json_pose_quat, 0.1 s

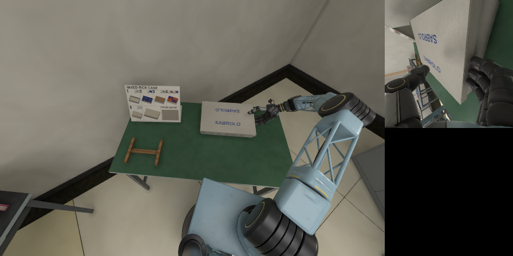R 816 -2 125, -18 77 -62, 15 -60 -79, 92, tips 0 -58 176, 30 57 178, 0 57 178, -30 57 178. Base. Camera 7 225 1019, 52 17 -83, 32 -95 0
{"arm": {"position": [0.816, -0.002, 0.125], "rotation": [0.435, -0.893, -0.107, 0.050], "gripper": 0.092, "thumb": [0.000, -0.058, 0.176], "index": [0.030, 0.057, 0.178], "middle": [0.000, 0.057, 0.178], "ring": [-0.030, 0.057, 0.178]}, "base": [0.000, 0.000, 0.000]}

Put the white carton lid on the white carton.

{"arm": {"position": [0.814, 0.003, 0.125], "rotation": [0.437, -0.892, -0.107, 0.051], "thumb": [0.000, -0.059, 0.176], "middle": [0.000, 0.056, 0.179]}}
